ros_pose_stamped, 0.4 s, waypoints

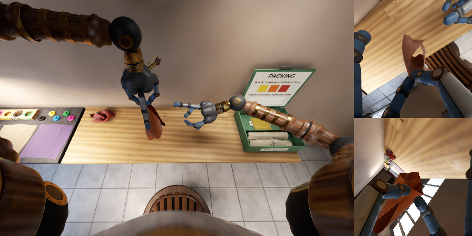R 546 -57 209, 0 86 -50, -100 0 0, 16, tips 0 -20 176, 140 0 163, 0 16 174, -142 0 161. L 500 135 408, 0 0 -100, 18 -98 0, 0, tips 0 9 177, 115 0 177, -1 -9 176, -124 0 174. Base. Head 0 56. Camera 107 -2 872, 56 0 -83, 0 -100 0
right_pose: {position: {x: 0.5455, y: -0.0567, z: 0.2091}, orientation: {x: -0.612, y: 0.615, z: 0.352, w: 0.353}}
right_gripper: {position: 0.0165}
right_thumb: {thumb_x: 0.0000, thumb_y: -0.0198, thumb_z: 0.1758}
right_index: {index_x: 0.1401, index_y: 0.0000, index_z: 0.1628}
right_middle: {middle_x: 0.0001, middle_y: 0.0163, middle_z: 0.1743}
right_ring: {ring_x: -0.1420, ring_y: 0.0001, ring_z: 0.1606}
left_pose: {position: {x: 0.5001, y: 0.1349, z: 0.4083}, orientation: {x: 0.996, y: 0.089, z: 0.001, w: 0.001}}
left_gripper: {position: 0.0000}
left_thumb: {thumb_x: 0.0000, thumb_y: 0.0092, thumb_z: 0.1765}
left_index: {index_x: 0.1152, index_y: 0.0000, index_z: 0.1770}
left_middle: {middle_x: -0.0006, middle_y: -0.0091, middle_z: 0.1765}
left_ring: {ring_x: -0.1243, ring_y: 0.0000, ring_z: 0.1740}
base: {forward: 0.0000, left: 0.0000, turn_left: 0.000}
head: {pan: -0.001, tilt: 0.978}

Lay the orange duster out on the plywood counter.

right_pose: {position: {x: 0.5458, y: -0.0561, z: 0.2091}, orientation: {x: -0.612, y: 0.615, z: 0.352, w: 0.353}}
right_gripper: {position: 0.0302}
right_thumb: {thumb_x: 0.0000, thumb_y: -0.0246, thumb_z: 0.1785}
right_index: {index_x: 0.1462, index_y: 0.0000, index_z: 0.1570}
right_middle: {middle_x: 0.0001, middle_y: 0.0249, middle_z: 0.1782}
right_ring: {ring_x: -0.1459, ring_y: 0.0001, ring_z: 0.1572}
left_pose: {position: {x: 0.5004, y: 0.1355, z: 0.4087}, orientation: {x: 0.996, y: 0.088, z: 0.001, w: 0.001}}
left_thumb: {thumb_x: 0.0000, thumb_y: -0.0062, thumb_z: 0.1666}
left_index: {index_x: 0.1153, index_y: 0.0000, index_z: 0.1769}
left_middle: {middle_x: 0.0001, middle_y: 0.0150, middle_z: 0.1594}
left_ring: {ring_x: -0.1295, ring_y: 0.0000, ring_z: 0.1709}
base: {forward: 0.0001, left: 0.0000, turn_left: 0.000}
